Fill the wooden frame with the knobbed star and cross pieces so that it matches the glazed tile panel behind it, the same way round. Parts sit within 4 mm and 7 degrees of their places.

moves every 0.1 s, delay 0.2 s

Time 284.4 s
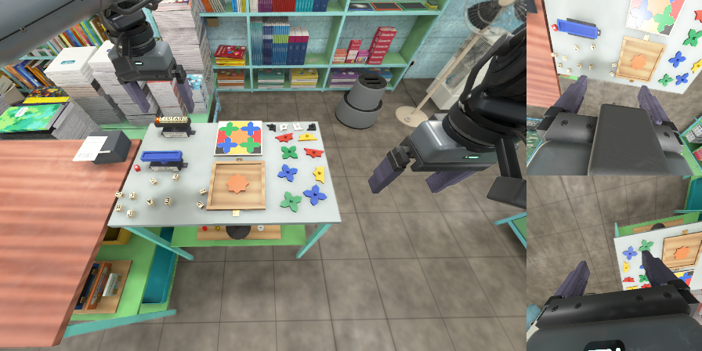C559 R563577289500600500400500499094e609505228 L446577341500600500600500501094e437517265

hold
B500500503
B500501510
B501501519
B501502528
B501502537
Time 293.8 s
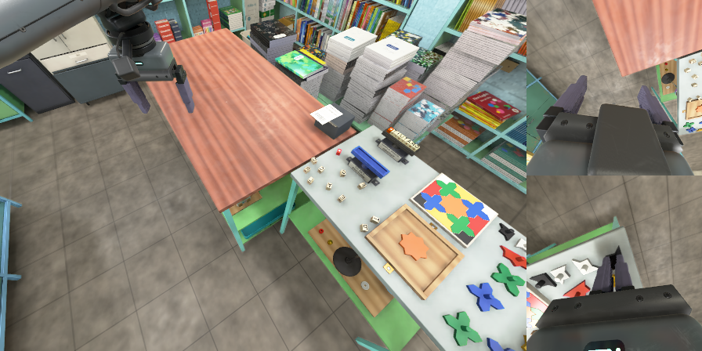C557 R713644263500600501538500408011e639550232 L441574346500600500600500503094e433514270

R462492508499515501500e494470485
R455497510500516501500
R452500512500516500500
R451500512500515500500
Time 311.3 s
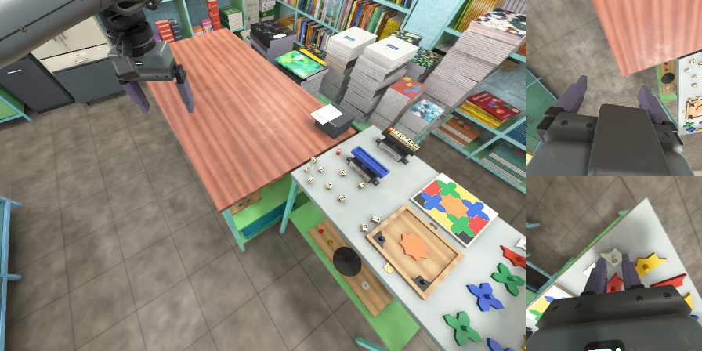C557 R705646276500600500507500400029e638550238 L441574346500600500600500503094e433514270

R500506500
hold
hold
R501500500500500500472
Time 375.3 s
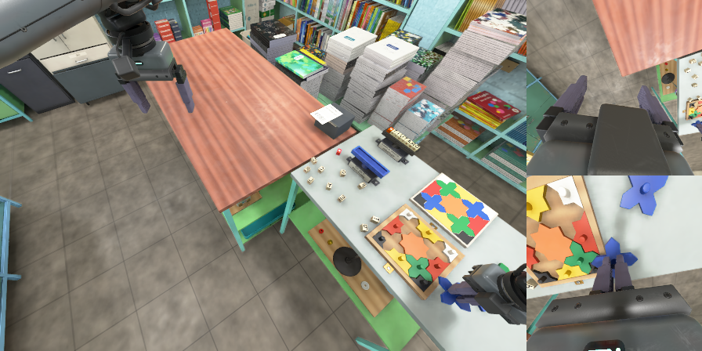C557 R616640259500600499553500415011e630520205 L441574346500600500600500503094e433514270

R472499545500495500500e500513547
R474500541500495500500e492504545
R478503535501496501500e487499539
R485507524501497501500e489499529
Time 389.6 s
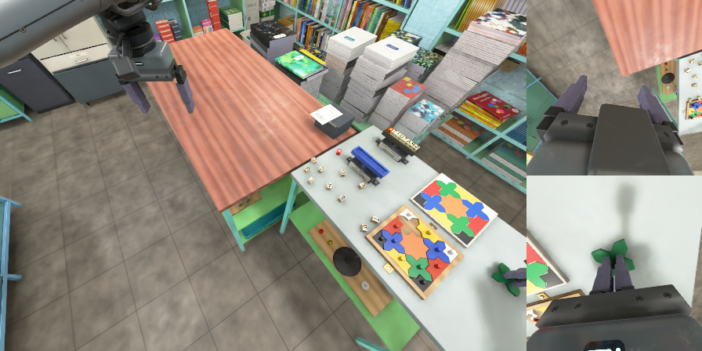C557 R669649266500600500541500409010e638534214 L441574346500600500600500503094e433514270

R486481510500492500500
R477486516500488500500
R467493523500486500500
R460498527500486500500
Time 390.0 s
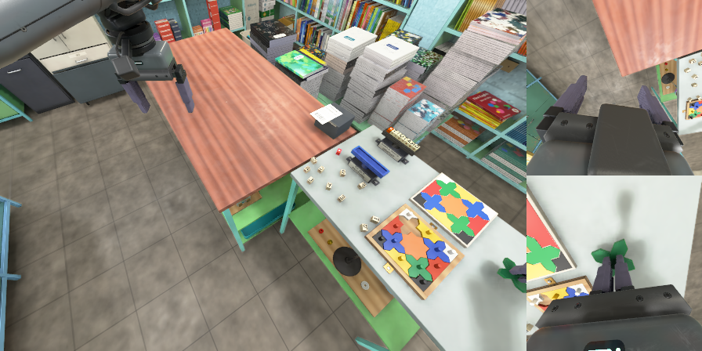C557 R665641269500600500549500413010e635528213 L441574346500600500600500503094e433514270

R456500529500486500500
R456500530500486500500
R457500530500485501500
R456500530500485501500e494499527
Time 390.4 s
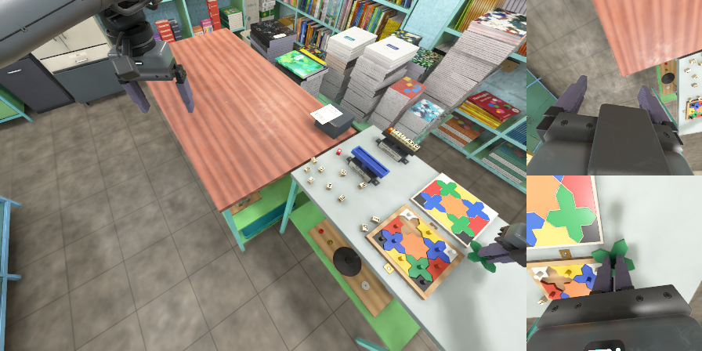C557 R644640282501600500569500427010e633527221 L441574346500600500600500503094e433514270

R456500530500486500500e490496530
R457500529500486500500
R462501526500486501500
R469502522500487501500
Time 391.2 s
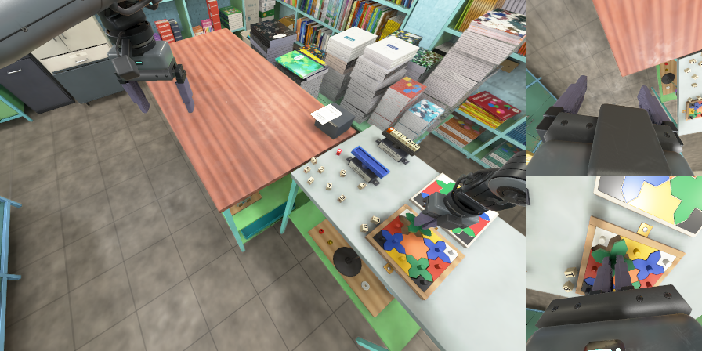C557 R614644302500600500591500459010e625526244 L441574346500600500600500503094e434514270

R501505500
hold
hold
hold
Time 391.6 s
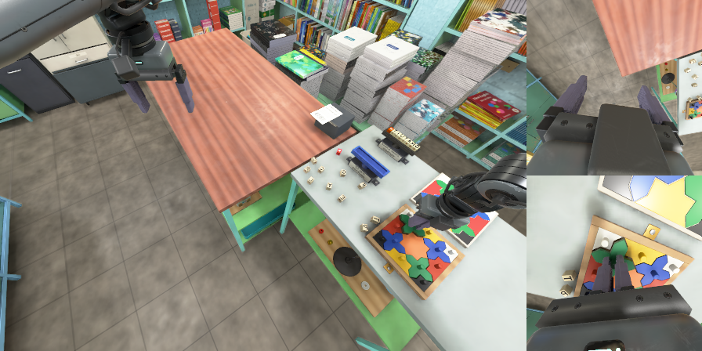C557 R614646302500600500592500460010e625528245 L441574346500600500600500503094e433514270

R500501500
R500502500
R500504500
R500506500
R500506500
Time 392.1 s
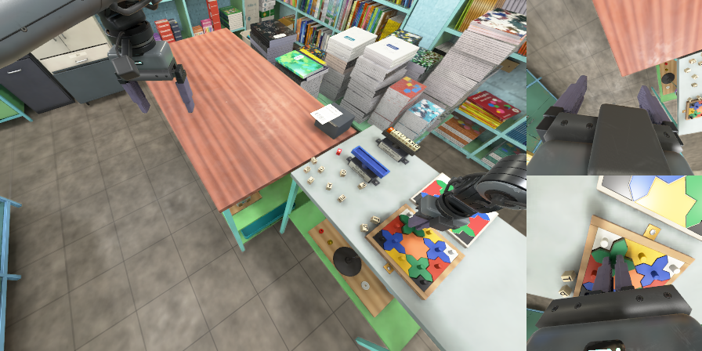C557 R614647302500600500592500460011e625528246 L441574346500600500600500503094e433514270

R500504500
R500502500
hold
hold
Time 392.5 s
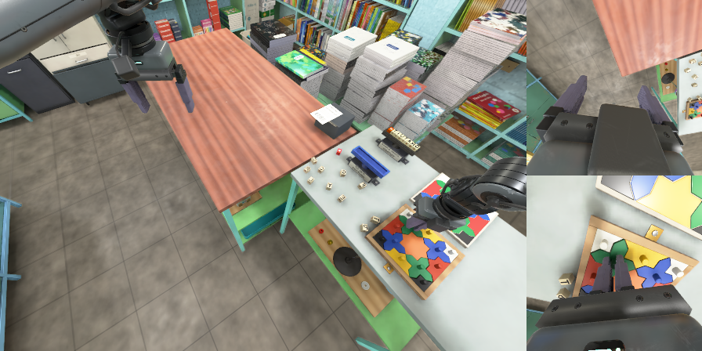C557 R614649302500600500592500460011e625529246 L441574346500600500600500503094e433514270

R500500500500500500518
hold
hold
hold
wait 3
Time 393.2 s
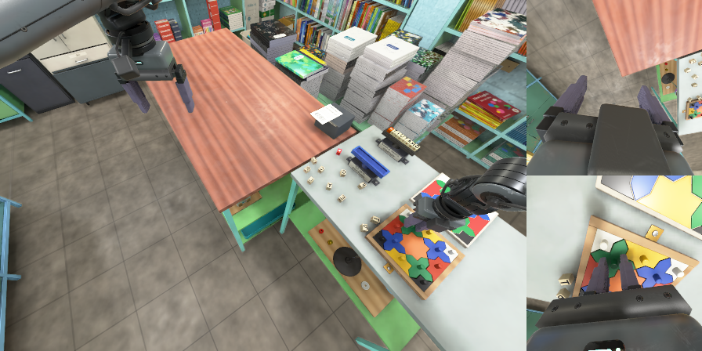C557 R614649302500600500592500460029e625529246 L441574346500600500600500503094e433514270

hold
R500497500
R500492500500500500540
R500482500500500500540
R500472500500500500540
R500463500500500500540
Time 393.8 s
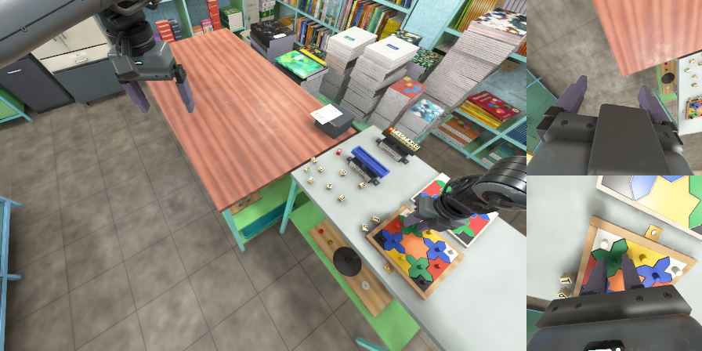C557 R614647302500600500592500460029e625528246 L441574346500600500600500503094e433514270

R500458500500500500540
R500461500500500500540
R500468500499500500534
R500479500
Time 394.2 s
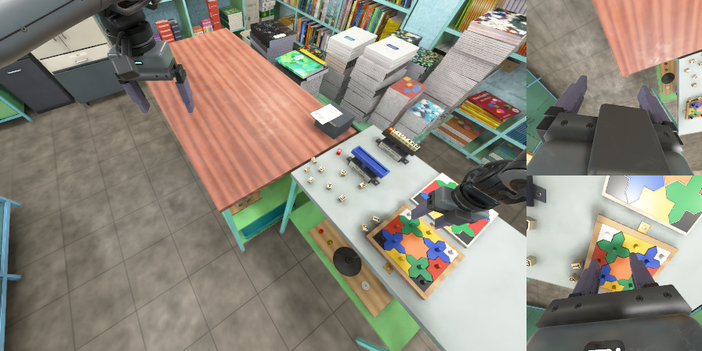C557 R614632302500600501592500460060e624521239 L441574346500600500600500503094e433514270

R500490500
R500496500
hold
hold
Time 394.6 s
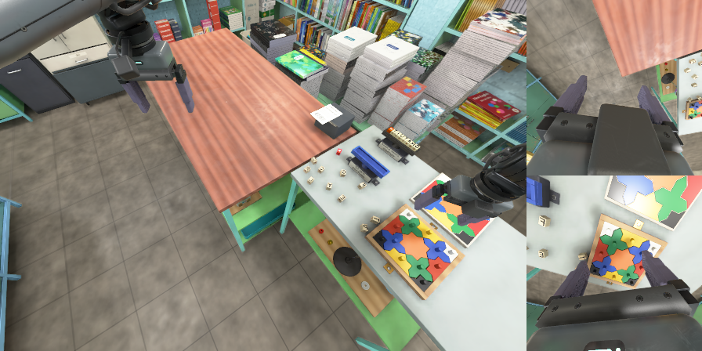C557 R614622302500600500592500460094e621516235 L441574346500600500600500503094e433514270

hold
hold
hold
hold
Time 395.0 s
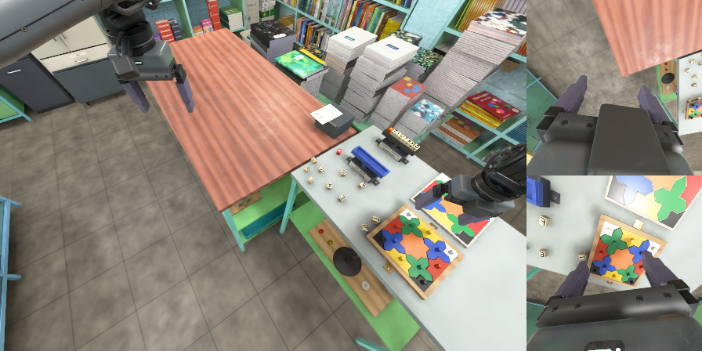C557 R614621302500600500592500460094e621516235 L441574346500600500600500503094e433514270

hold
hold
hold
hold
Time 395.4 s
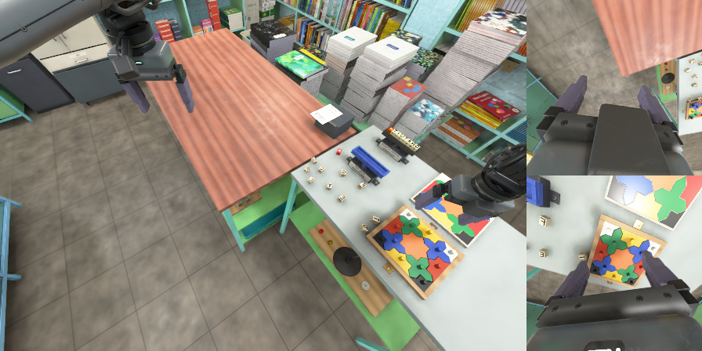C557 R614621302500600500592500460094e621516235 L441574346500600500600500503094e433514270

done
